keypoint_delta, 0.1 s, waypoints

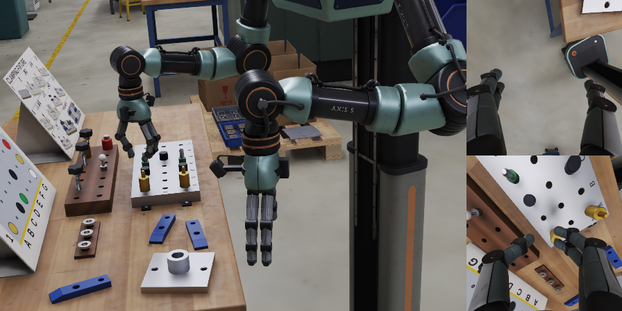R -276 605 1576, 1 100 1, 90 0 -44, 30, tips 0 -24 145, 12 23 146, -12 23 147. L 20 530 982, 0 100 0, 19 0 98, 126, tips 0 75 145, 12 -74 147, -12 -74 147. Base. Camera 692, -2 37 93, 100 6 0

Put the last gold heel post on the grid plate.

R473504507503500497495500502t500500500i500499500m500500500 L503500499496499501500501500 B500500500
